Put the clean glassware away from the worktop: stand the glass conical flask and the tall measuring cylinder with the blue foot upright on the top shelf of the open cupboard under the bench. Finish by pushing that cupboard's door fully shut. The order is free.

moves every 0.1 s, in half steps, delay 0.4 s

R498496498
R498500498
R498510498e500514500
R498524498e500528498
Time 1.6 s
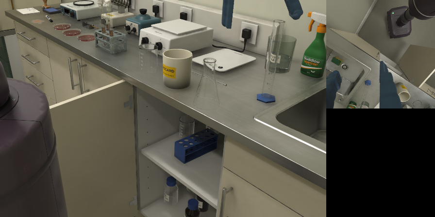C529 R536547424499600500400499507116e494442392

R498536498e502538500
R498544498e504544499
R497540496e502542500
R497540496e500542500
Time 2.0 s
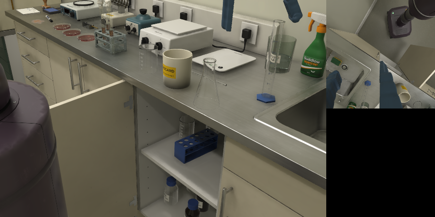C529 R536549425499600500400499507116e494443393

R498536498e500540500
R498536498e502540500
R498532498e500538498
R497532496e500538500
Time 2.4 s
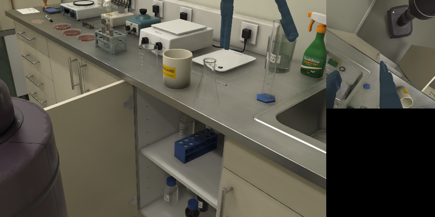C529 R536559424499600500400499507116e495452393

R497534496e500540500
R498540498e502542500
R498536498e502540500
R498532498e500538500
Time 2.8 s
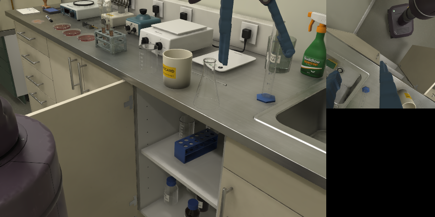C529 R536568425499600500400499507116e495461393

R498532498e500538500
R498526498e498536500
R498516498e498526498
hold
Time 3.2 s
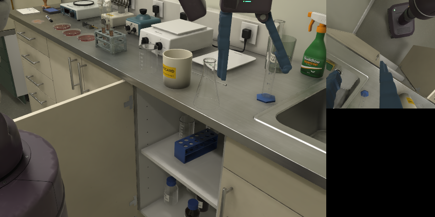C529 R536577424499600500400499507116e495469393

hold
hold
hold
hold
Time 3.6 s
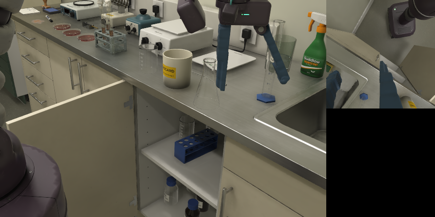C529 R536582425499600500400499507116e494476392

R494498511506506499500
R490498524512512498494
R486498537518516497500
R484498547524520496490
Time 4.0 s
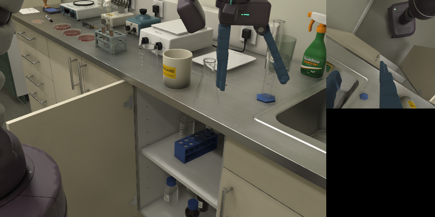C529 R536582425499600500400499507116e494476392

R483500554528522495500
R480504552528522495496
R485500553527524491500
R483498556527524491496
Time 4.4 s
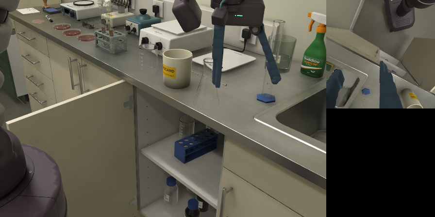C529 R534582431502600509401500517107e493476391

R483498556527524489500
R483500554527524489495
R483498554526522487500
R483498554526522487496
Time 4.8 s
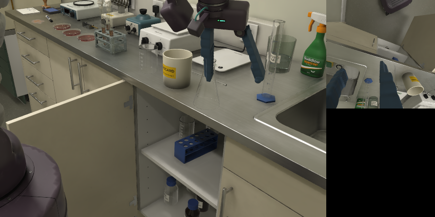C529 R531583444510596527406500534098e488476387

R482500552526522485500
R485498553526524485496
R482498552524524486500
R484498551523522482496
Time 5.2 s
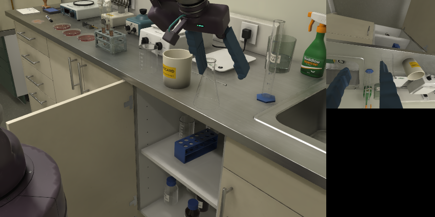C529 R527584456524588540414501550089e481475389

R484500549521522482500
R484498549519524483496
R484500547517522481500
R485498541515520481500e400554582
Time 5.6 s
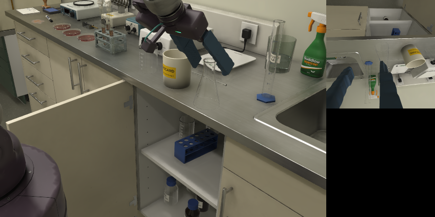C529 R525584468541577548424500565081e469477399

R489494532513516484500
R491496522508510488500
R494496511505504493500
hold
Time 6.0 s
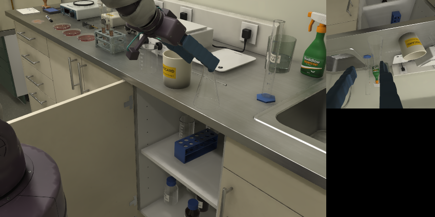C529 R522585479559564549436500577076e449484418

hold
hold
hold
hold
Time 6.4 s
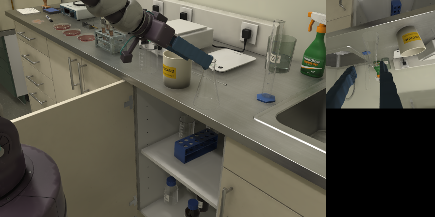C529 R521584483567557548442500581076e436492427

hold
R497494496
hold
hold
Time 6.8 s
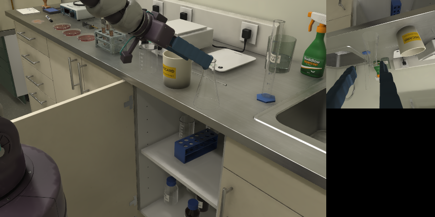C529 R521584483567557548442500581076e436492427

hold
R515510506
R531522515
R540530522
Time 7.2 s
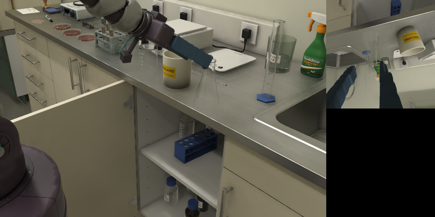C529 R521584483567557548442500581076e436492427

R542530523500500500496
R541532517
R539528516502500500491
R532518507
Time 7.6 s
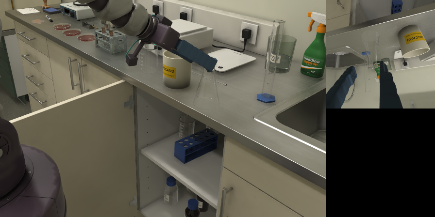C529 R525588486567557548442500581076e439495430

R522514498
R512506496
hold
hold
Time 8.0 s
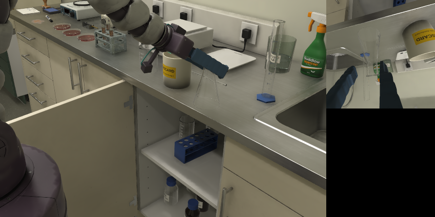C529 R535595490567557547442500582068e449501436

R498494498500500500460
R498496498500500500460
R498496498500500500463
hold
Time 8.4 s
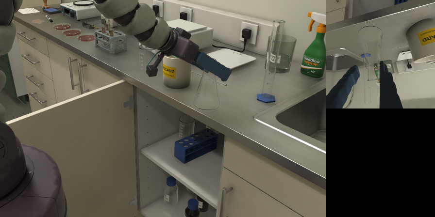C529 R537596490567557548442500581067e453503436

hold
hold
R498492498
R493476495500500500490
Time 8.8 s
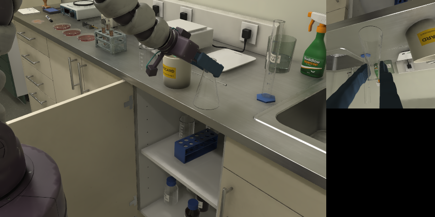C529 R537596490567557547442500581034e453503436

R490460491
R490456489500500500500
R490462489
R495476495
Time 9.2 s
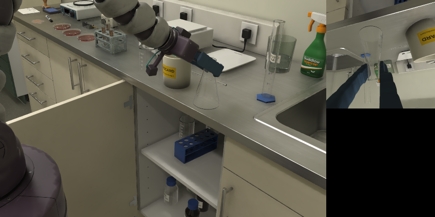C529 R537596490567557547442500581033e453503436

hold
R500496498
hold
hold
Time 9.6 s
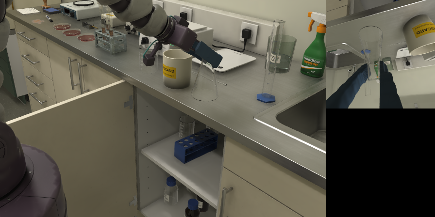C529 R535588488566558548442500581033e450496432

hold
R479496483500504500500
R460494466500510500500
R441494449500516500500
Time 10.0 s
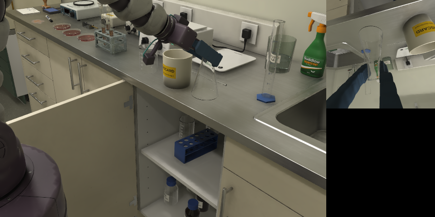C529 R535588488567557548442500581033e450496432

R427498439500518500500
R424510434498520500500
R431524441498520500500e381548502
R450556456498516500500e420562518
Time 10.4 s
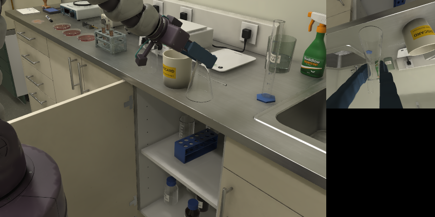C529 R529587484569557545445500584033e444496431

R467584475498510500500e464572537
R484600490e500574549
R493600497e525570551
R497602496500500502500
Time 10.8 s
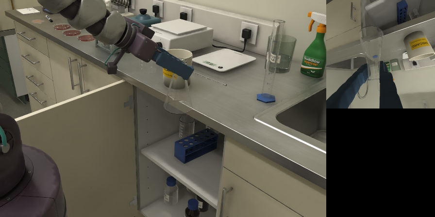C529 R514592471574557536457500590033e419501430

R497600496
R496600501
R496600501
R496602501
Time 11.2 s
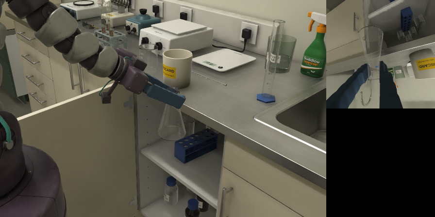C529 R511614469576556533460501592033e416519440

R496602501
R496600499
R496600501
R497600505e548582518
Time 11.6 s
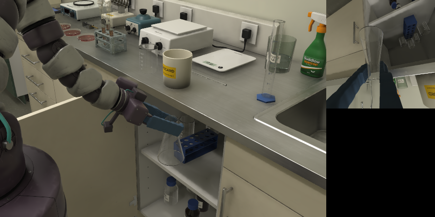C529 R511637469576556533460501592033e421539450

R501600506e555580515
R514592522501494504500e564574505
R526584532501490504500
R541564552501486504500
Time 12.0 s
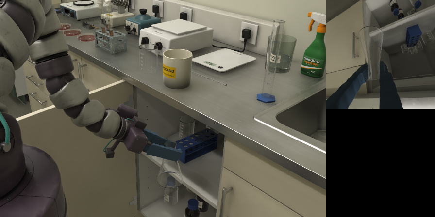C529 R511659470576556532461501592033e427559455

R558540565501484504500
R567518572501482504500
R570498577502480502500
R571492573500482502500
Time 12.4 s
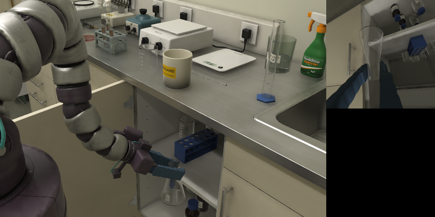C529 R515680475575556534458501591033e440577458

R573490571502484500500
R569492561502488500500
R566494554502492500500
R561498547
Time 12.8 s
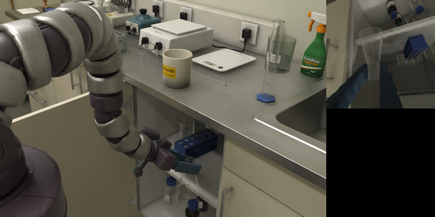C529 R529685490570557542448501585033e463582456

R555504539
R537510526
R518518509
R507506503
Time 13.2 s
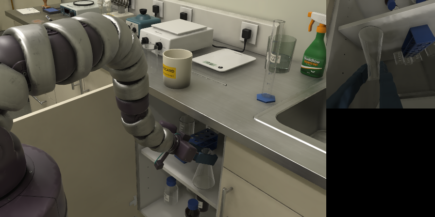C529 R544687503567557547443500582033e479583453

hold
R502494498
hold
hold
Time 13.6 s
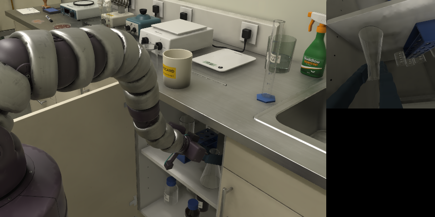C529 R550691508567557547442500582033e486590452

hold
R498494500
R498492500
hold
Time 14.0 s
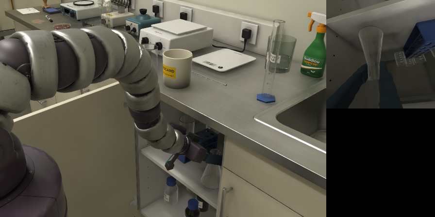C529 R551691508567557548442500581033e486590452

hold
hold
R498498498
R498502498
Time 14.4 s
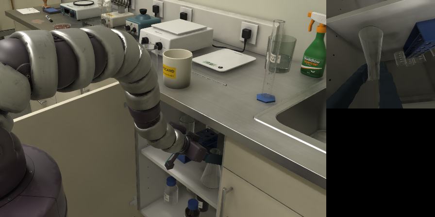C529 R551691508567557548442500581033e486590452

R500504498
R500504498
R498504498
R498504498
R498506498
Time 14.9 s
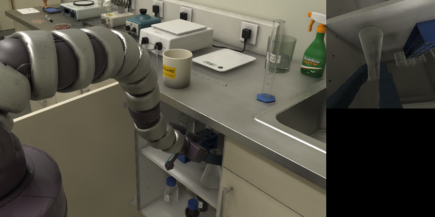C529 R551691508567557548442500581033e486591452

R498496498
hold
hold
hold
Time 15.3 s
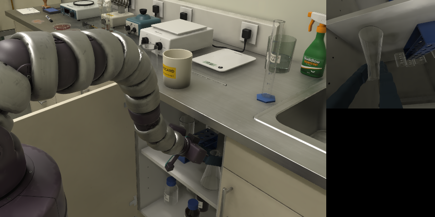C529 R551693508567557547442501581033e486592452

hold
R500496498
R500496498500500500526
hold
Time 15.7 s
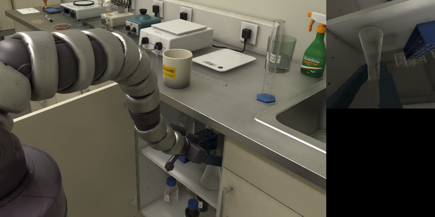C529 R551693508567557548442500581033e486592452

hold
hold
hold
hold
hold
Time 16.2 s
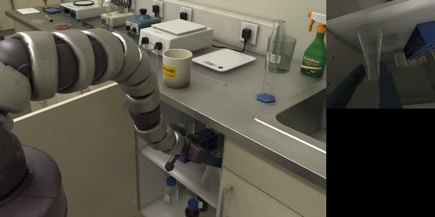C529 R551693508567557548442500581058e486592452

hold
R477488494
R455480485
R442474469500500502500
R438468456
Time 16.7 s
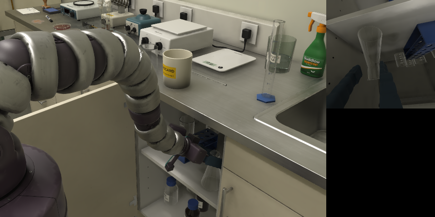C529 R551693508567557548442500581059e486592452

R437468440498502502500
R440464431496506503500
R445460426494508503500
R446456422495508505500
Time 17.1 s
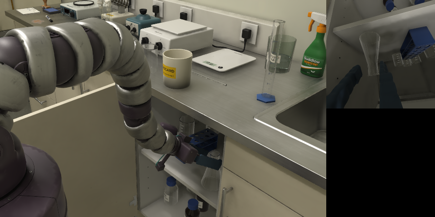C529 R541689503566558548442499581059e481587453

R450450421495510505500
R456442422495510505500e419446501
R460432430495510505500
R470418440494508503500
